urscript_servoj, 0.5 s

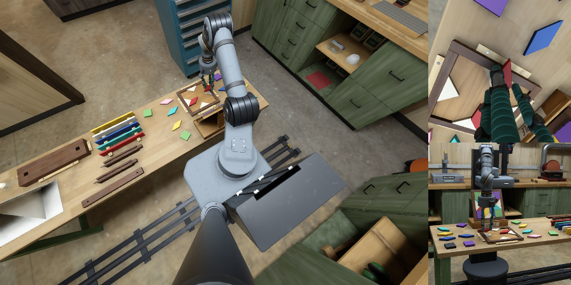R joints 36 -22 62 77 -13 48 -12, 619 -208 65, -1 0 -100, -27 -96 0, 45. Torso joints 811. Base. Camera -13 139 839, 31 -19 -93, -52 -85 0
servoj([0.6353, -0.3755, 1.0814, 1.3416, -0.2192, 0.8437, -0.2106])
rq_move(166)
set_torso([0.811])
set_base([0.000, 0.000, 0.0000])

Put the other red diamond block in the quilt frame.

servoj([0.5673, -0.3972, 1.1305, 1.2795, -0.2157, 0.8524, -0.2763])
rq_move(179)
